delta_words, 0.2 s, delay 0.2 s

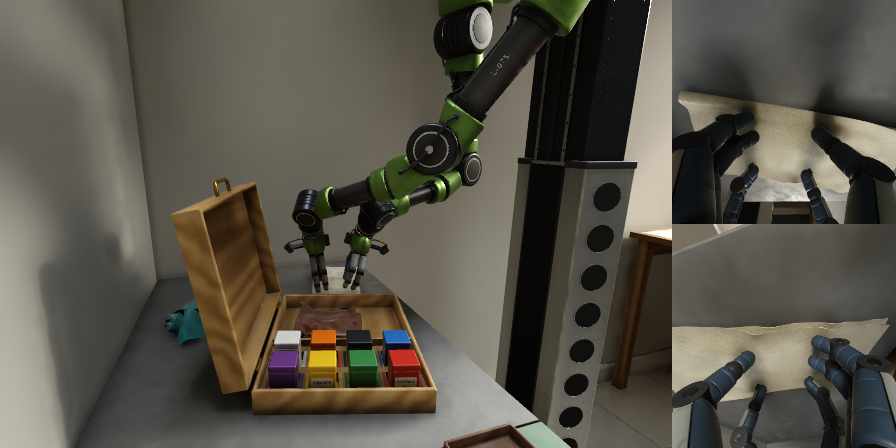R 34 381 959, -30 95 -9, 12 -6 -99, 59, tips 0 -41 145, 12 38 147, -12 34 147. L -45 382 952, 14 99 -2, -9 3 100, 59, tips 0 39 145, 12 -40 146, -12 -34 147. Base. Camera 399, 0 22 98, 100 0 0

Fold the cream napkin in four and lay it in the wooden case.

R down 1 tipaway 0 close 29t500518498i500491499m500486498 L right 1 down 2 tipaway 0 close 20t500486498i500510499m500511498 B500500500
